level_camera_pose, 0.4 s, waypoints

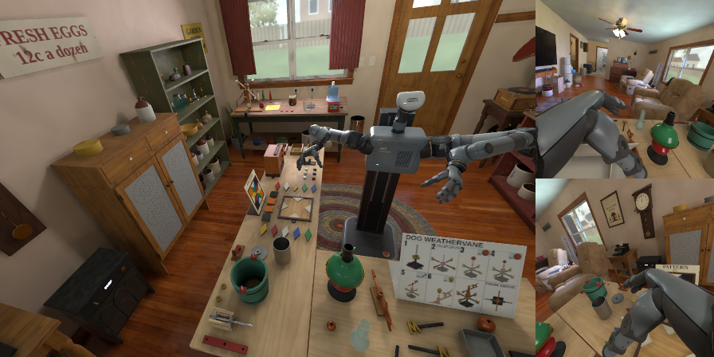R 163 708 1044, 0 60 -80, -100 -3 -2, 96, tips 17 -13 122, 29 106 123, 6 107 125, -13 40 67. L 609 655 707, -77 63 -11, 4 22 98, 96, tips 17 13 122, 29 -106 123, 6 -107 125, -13 -40 67. Base. Camera 1074, -6 59 80, 99 11 0
R541677511500560420400497498096t500500500i500500500m500500500r500500500 L652664427423563489504522598096t500500500i500500500m500500500r500500500 B500500500

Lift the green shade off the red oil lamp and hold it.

L652664426 B615494435
